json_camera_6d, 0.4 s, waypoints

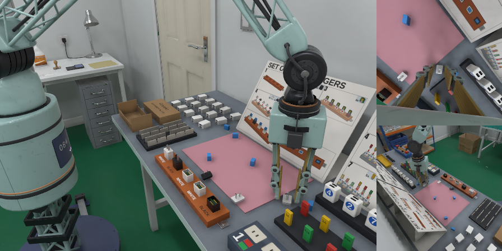R 270 177 738, 6 89 45, 93 11 -36, 37. Base. Camera 536, -5 -89 -45
{"arm": {"position": [0.270, 0.177, 0.738], "rotation": [0.369, -0.435, 0.821, 0.927, 0.113, -0.356], "gripper": 0.037}, "base": [0.000, 0.000, 0.000]}

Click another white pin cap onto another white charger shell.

{"arm": {"position": [0.271, 0.180, 0.740], "rotation": [0.368, -0.435, 0.822, 0.927, 0.109, -0.358], "gripper": 0.000}, "base": [0.000, 0.000, 0.000]}
